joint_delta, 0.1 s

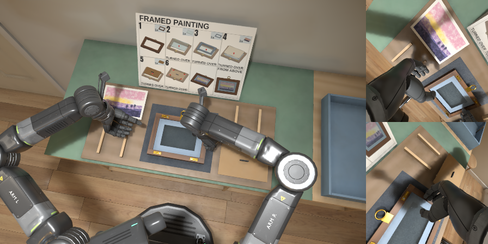R joints 119 22 -105 96 -79 95 -19, 491 -77 57, 0 37 -93, 0 -93 -37, 32, tips 15 23 124, 21 70 126, 4 70 125, -13 70 122, -27 73 109. L joints 115 55 -94 107 110 -83 142, 475 168 106, 0 -79 -61, 0 -61 79, 56, tips 15 -11 124, 21 -82 125, 4 -82 126, -13 -82 121, -27 -84 109. Torso joints 177. Base. Camera 199 -82 1012, 33 8 -94, 18 -98 -2

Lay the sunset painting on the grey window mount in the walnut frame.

R500506500504499500498499t500500500i500500500m500499500r501500500l500500500 L500500500500500500500501t500500500i500500500m500500499r500500500l500500500 B500500500
